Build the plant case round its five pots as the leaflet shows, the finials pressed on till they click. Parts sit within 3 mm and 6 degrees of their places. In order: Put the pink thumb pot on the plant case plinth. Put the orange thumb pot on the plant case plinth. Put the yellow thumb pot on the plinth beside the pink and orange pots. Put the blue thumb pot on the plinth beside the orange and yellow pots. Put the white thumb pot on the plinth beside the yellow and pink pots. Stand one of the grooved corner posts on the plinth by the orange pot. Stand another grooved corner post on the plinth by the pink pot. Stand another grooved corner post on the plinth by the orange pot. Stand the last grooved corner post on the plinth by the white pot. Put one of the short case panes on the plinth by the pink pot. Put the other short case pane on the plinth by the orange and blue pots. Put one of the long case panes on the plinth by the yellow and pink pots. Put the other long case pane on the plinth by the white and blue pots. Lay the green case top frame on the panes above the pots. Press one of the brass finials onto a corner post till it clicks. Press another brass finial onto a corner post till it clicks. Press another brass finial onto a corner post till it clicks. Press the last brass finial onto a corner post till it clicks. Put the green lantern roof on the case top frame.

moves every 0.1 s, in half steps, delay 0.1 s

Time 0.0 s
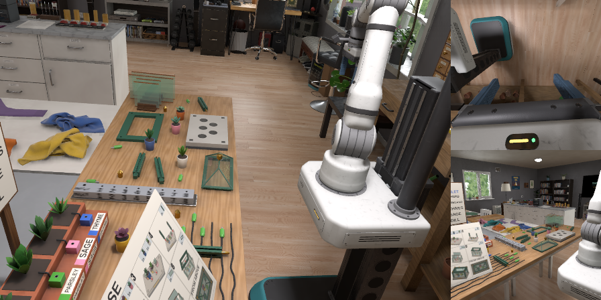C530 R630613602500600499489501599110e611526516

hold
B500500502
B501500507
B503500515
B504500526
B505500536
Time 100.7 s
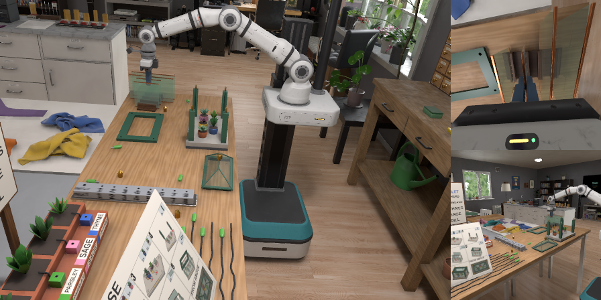C530 R420657664500600502506498600004e509574666

R502408499
R506402498
R515402493
R537404482
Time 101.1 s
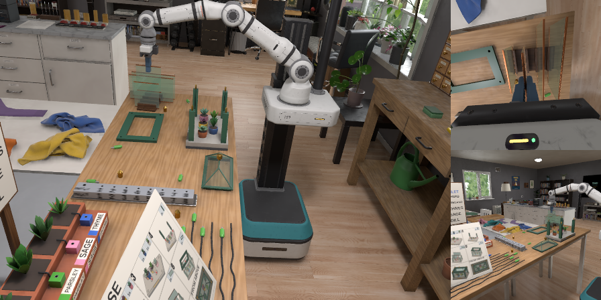C530 R420639664500600502506498600004e513569666

R561408471500498500500
R581418461500496500500
R594432456499496498500
R602452452
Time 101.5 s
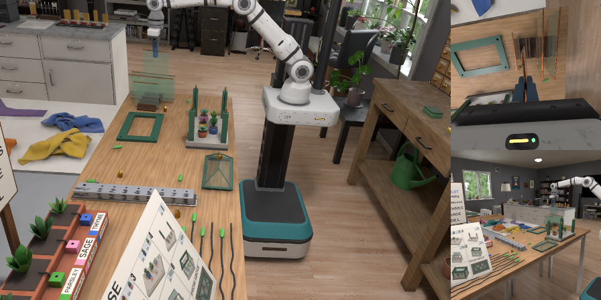C530 R432620658499600502505498600004e524554664

R608468448499496498500
R612476445499496498500
R613478447499496498500
R611480448
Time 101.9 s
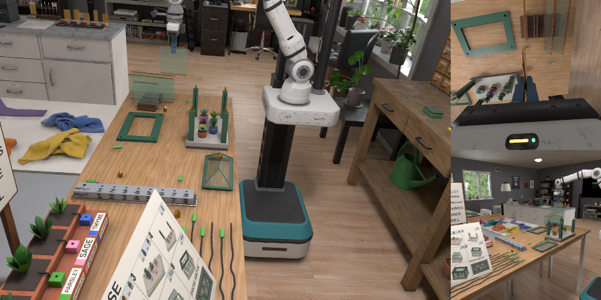C530 R454612647500600501502499600004e545539661

R613482447499496498500
R612482445
R608482448497498500500
R593492457496498498500
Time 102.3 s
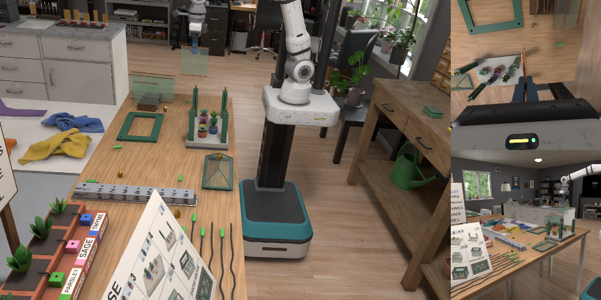C530 R478608636500600501500499600004e566529660

R573506467
R543526477500498497500
R520536487
R505528496
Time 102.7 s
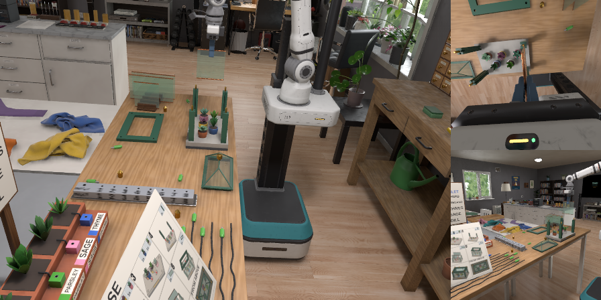C530 R494609629500600500498500600004e577526661

R500510500
hold
hold
hold
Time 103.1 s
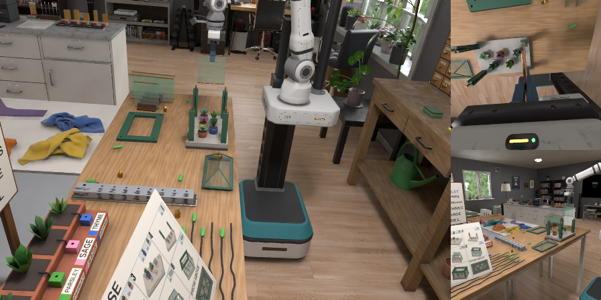C530 R494613629501600500498500600004e577526661

R501500502
R503504500
R502506499
R500508500
R500510500
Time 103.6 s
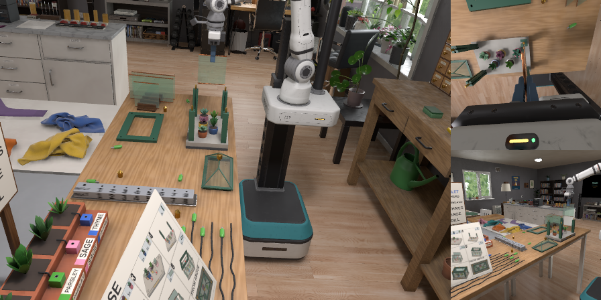C530 R495614629501600500498500600004e577526661

R500510500
R500508500
R500508500
R500510500
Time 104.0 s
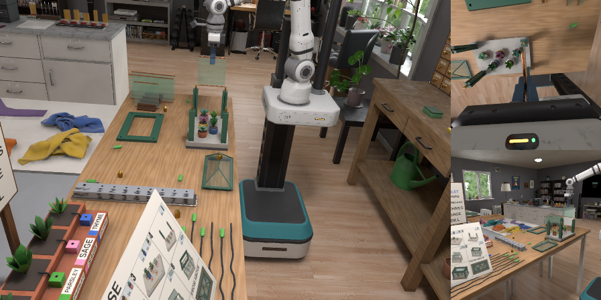C530 R495616629501600500498500600004e576527660

R500510500
R500510500
R500508500
R500508500
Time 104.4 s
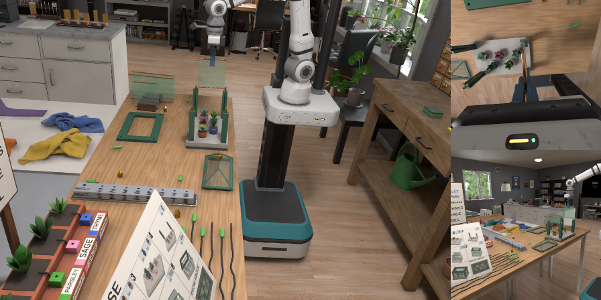C530 R495618629501600500498500600004e575527660

R500510500
R500508500
R500508500
R500508500
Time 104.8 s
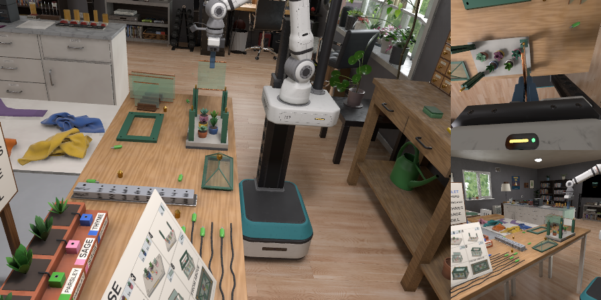C530 R495620629501600500498500600004e575527660

R500508500
R500506500
R500506500
hold
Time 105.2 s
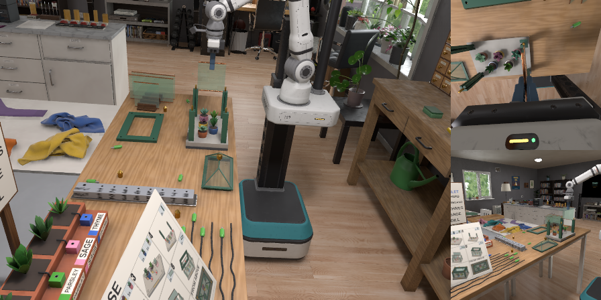C530 R495622629501600500498500600004e574527660

hold
hold
R503522500
R502548499
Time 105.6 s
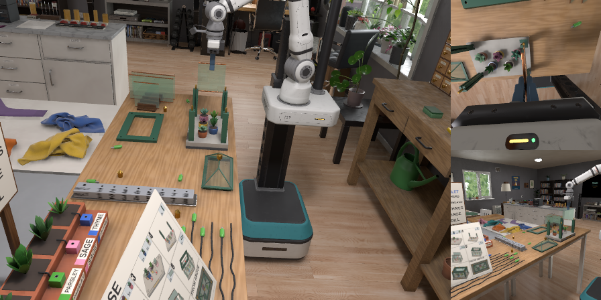C530 R495622629501600500498500600004e574527660

R500568500
R500574500
R500578500498500501500
R500576500
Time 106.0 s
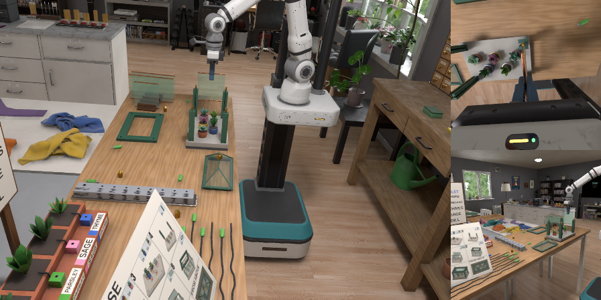C530 R495633629501600500498500600004e569529658

R500568500
R500556500
R500538500
R502524499
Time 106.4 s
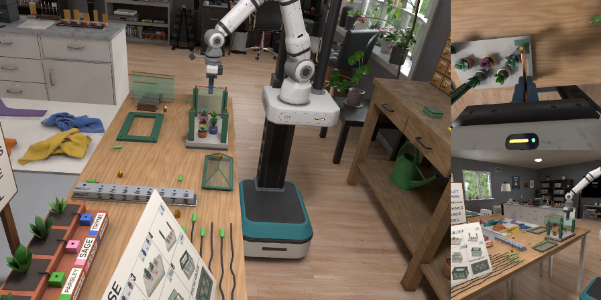C530 R495650629500600500498500600004e561532655

R503512500
hold
R500502500
hold
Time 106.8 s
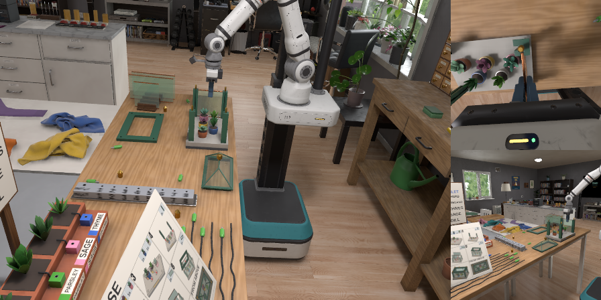C530 R495653629500600500498500600004e559532654

R500500500
hold
hold
hold
R500500500500500500512
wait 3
R500498500
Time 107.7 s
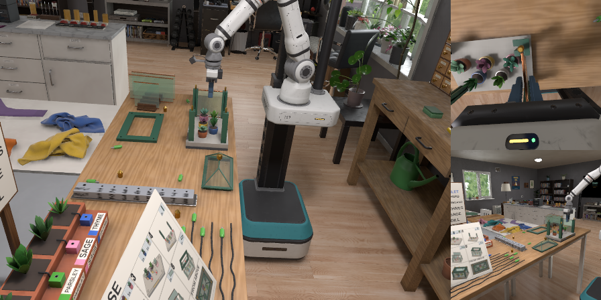C530 R495653629500600500498500600016e559532654

R500482500
R500458500
R488436504
R468422511
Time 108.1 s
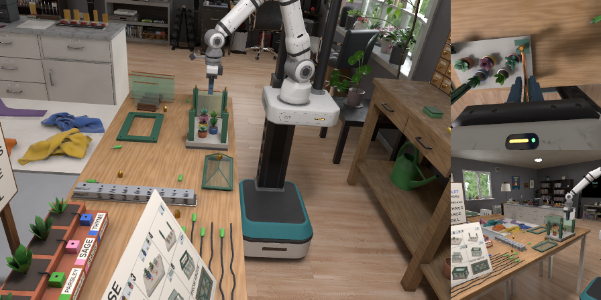C530 R495647629500600499498501600016e562531655

R437426520502502499503
R409438529502504499500
R390454534500504500500
R382466537500504500500
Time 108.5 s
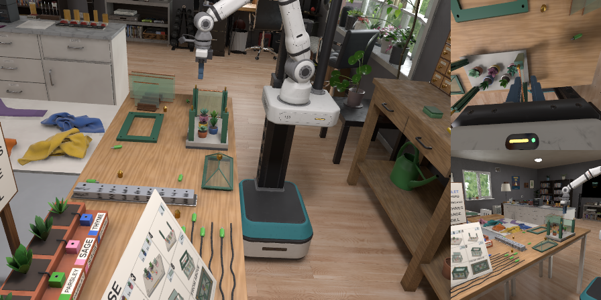C530 R480633633500600500500500600019e561531657

R382478540500504500500
R379490539500504500500
R379502539501504502500
R381512538501504502500
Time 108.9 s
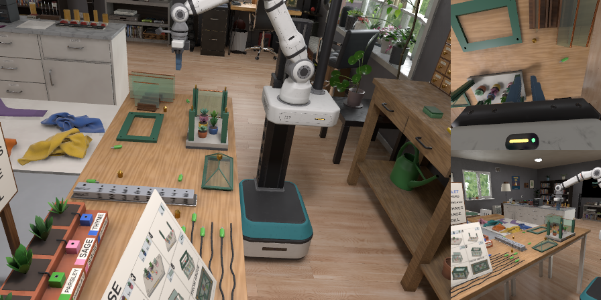C530 R454628641501600499503501600019e543540658

R382522537501504502500
R382532537500504503500
R394544533500504503500
R415552527
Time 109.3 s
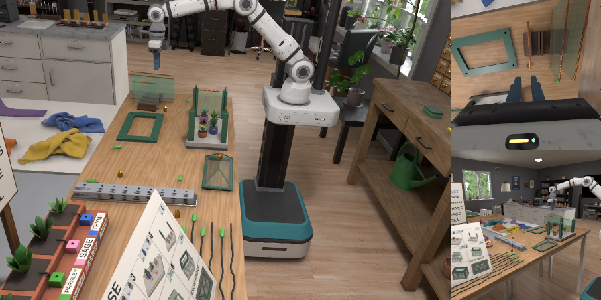C530 R433632648501600500505500600019e523556660

R445554517
R473550508
R491532502
hold
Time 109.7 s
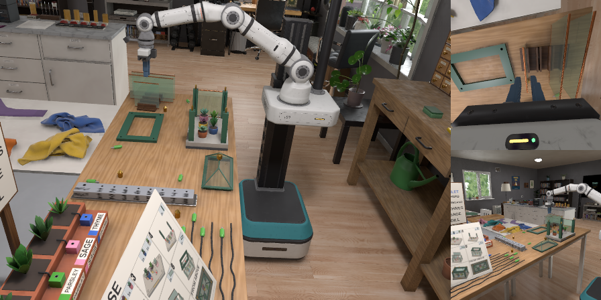C530 R420644653500600499506501600019e511571661

hold
R502500499
hold
R500502500
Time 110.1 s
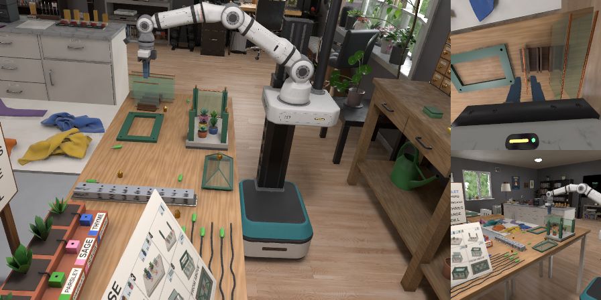C530 R420645653500600500506500600019e511572661

R497518500503502500500
R497540500504500499500
R499558498
R500564500
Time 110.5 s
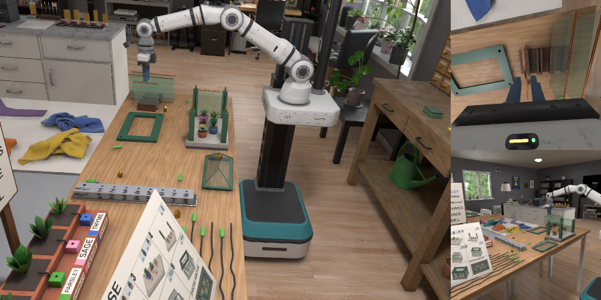C530 R419650652500600501506499600019e510573661

R501546502
R500522500500500500482
R500506500
hold
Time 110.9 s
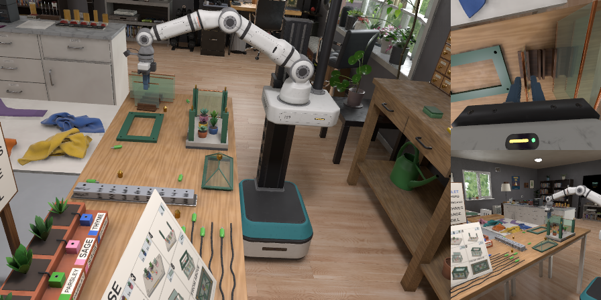C530 R419658652500600502506498600019e509576660

hold
hold
hold
R500496500
R500480500
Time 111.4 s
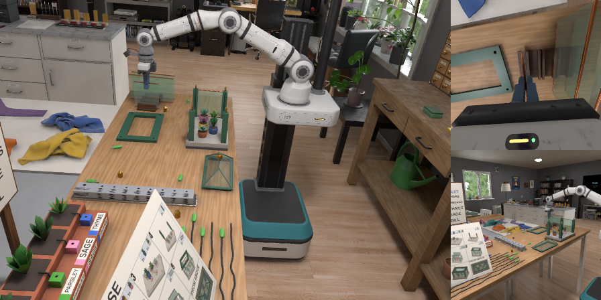C530 R419659653500600502506498600004e509576660

R500456500
R500430500
R502414499
R505406494
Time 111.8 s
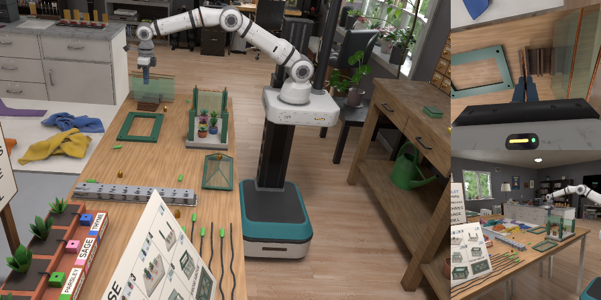C530 R419650653500600501506498600004e510574661

R512408486
R532424466
R555442443
R572456423500498500500
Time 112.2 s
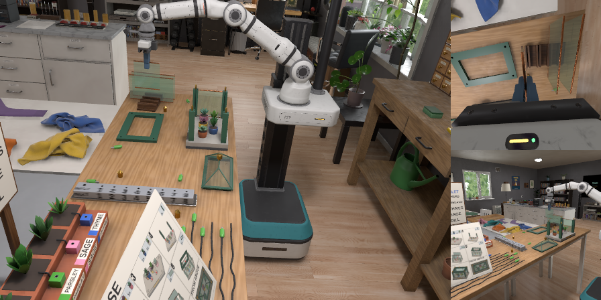C530 R422632649500600501506499600004e515567659

R579462415
R580464414499496498500
R582464413
R582464413
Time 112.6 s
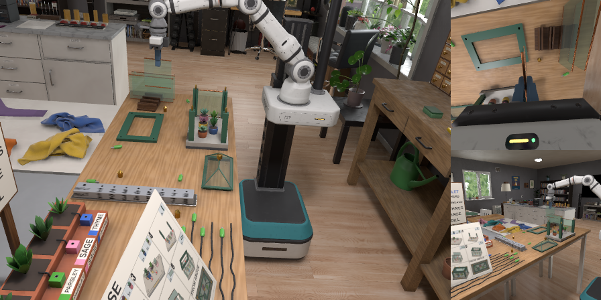C530 R438624632500600502504498600004e528553653

R582466413499498498500
R582464413
R582464413499496498500
R582464413
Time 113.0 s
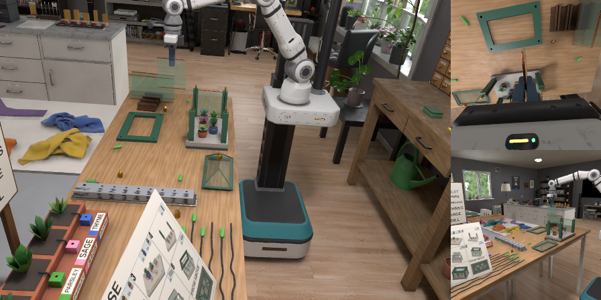C530 R456616614500600501503499600004e541543647

R582466413
R582468413497498500500
R583470411497496500500
R585478410
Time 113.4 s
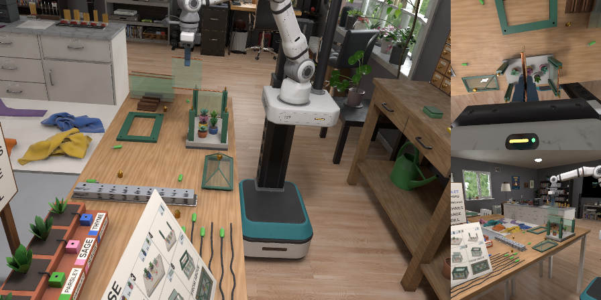C530 R473609595500600501501499600004e552538642

R583486411499498498500
R573502421499498498500
R560514437
R539530458
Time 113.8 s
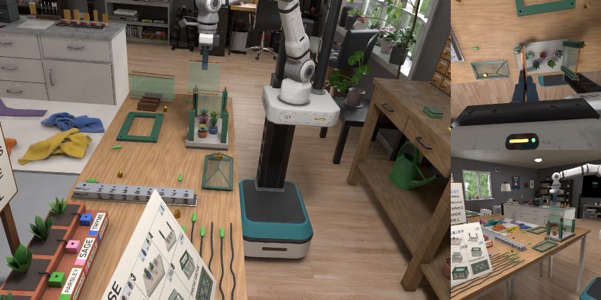C530 R490607577500600500499500600004e560536637

R519538478
R506530495
R500512500
R501500502500498500500
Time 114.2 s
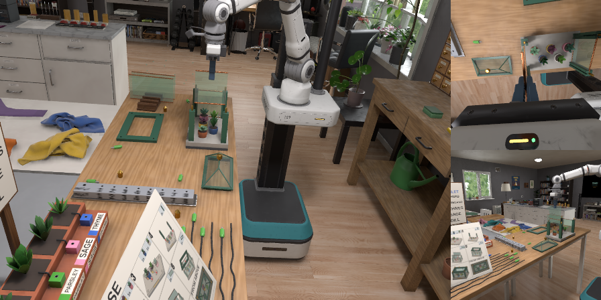C530 R496613571501600500499500600004e561537635

R500498500
hold
hold
R500502503
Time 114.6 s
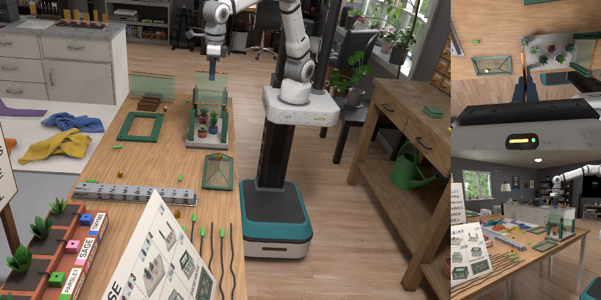C530 R496613571501600500498500600004e561537635

R498504504
R498506504
R498506501
R500508500
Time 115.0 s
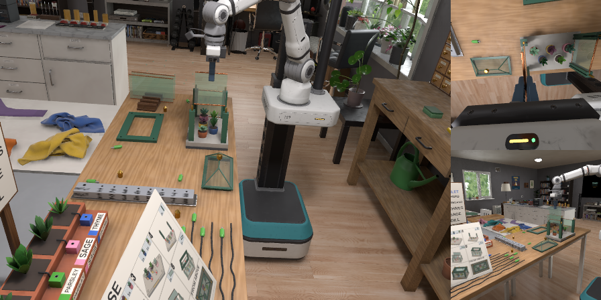C530 R496615572501600500498500600004e561537635

R500510500
R500510500
R500510500
R501510502
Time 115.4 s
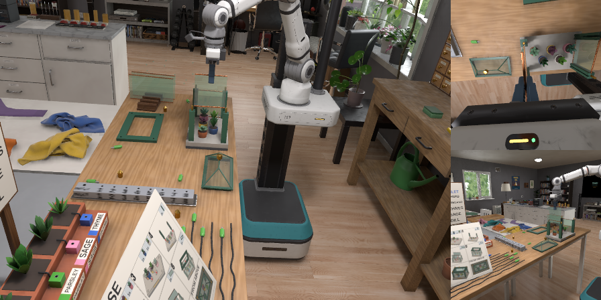C530 R496616572501600500498500600004e561537634

R501510502
R500508500
R500508500
R500510500
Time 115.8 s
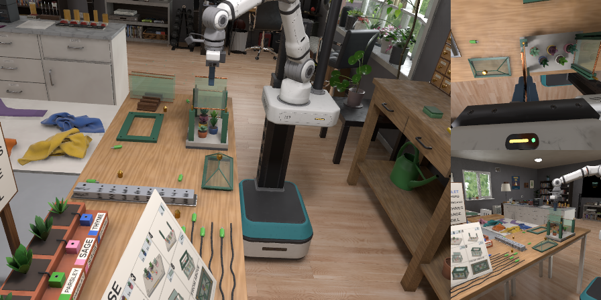C530 R496619572501600500498500600004e560537634

R500510500
R500508500
R500506500
R500506500
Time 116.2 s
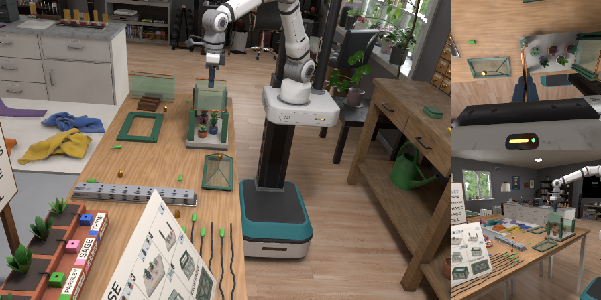C530 R496621572501600500498500600004e560537634

R500508500
R500508500
R501506502
hold
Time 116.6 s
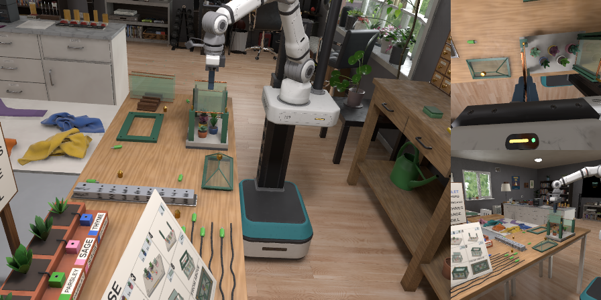C530 R496622572501600500498500600004e560538633

R500500500
hold
hold
R500522500
R500548500
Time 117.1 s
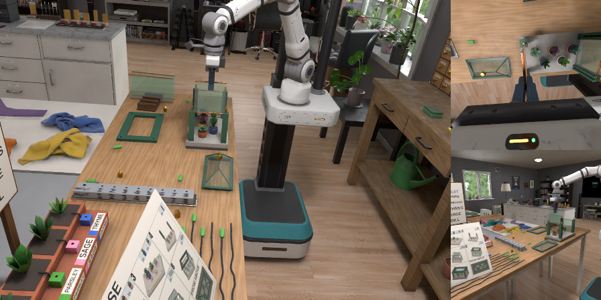C530 R496623572501600500498500600004e560538633

R500568500
R500574500
R501578502
R500576500
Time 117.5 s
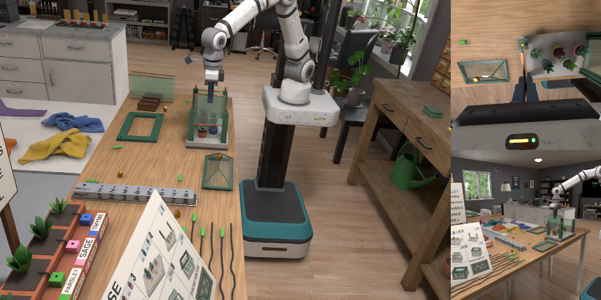C530 R496638572501600500498500600004e557540631

R500568500
R500556500
R501540502
R501524502
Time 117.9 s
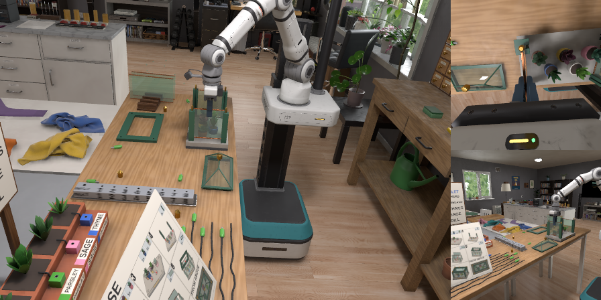C530 R496651572501600500498500600004e553544627

R500510500
hold
hold
R500500500500500500500
hold
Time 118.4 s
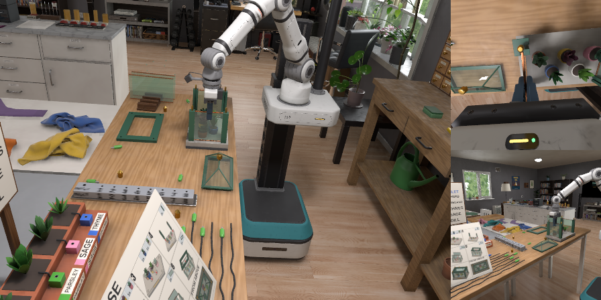C530 R496653572500600500498500600004e552545626

hold
hold
R500500500500500500512
hold
hold
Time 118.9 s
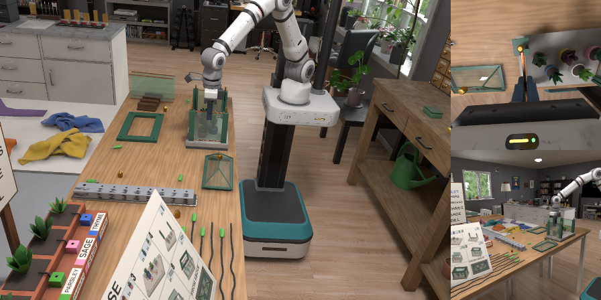C530 R496653572500600500498500600010e552545626

hold
R500490500
R498470501499500498500
R495446506
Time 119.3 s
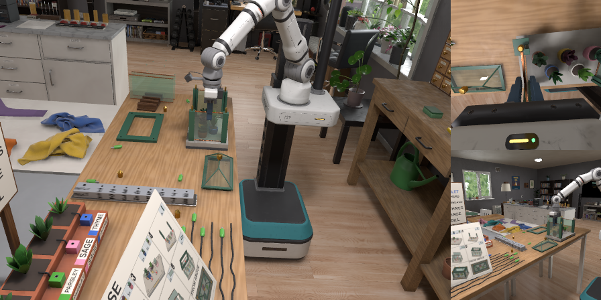C530 R496653572500600500498500600016e552545626

R484428522
R470426546500502500503
R449444574
R434466595501502502500
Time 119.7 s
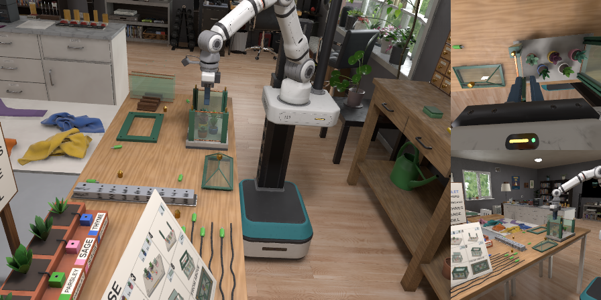C530 R491638578501600499499501600016e555540632

R427484606501502502500
R427494609500502500500
R427500609502504499500
R426502607
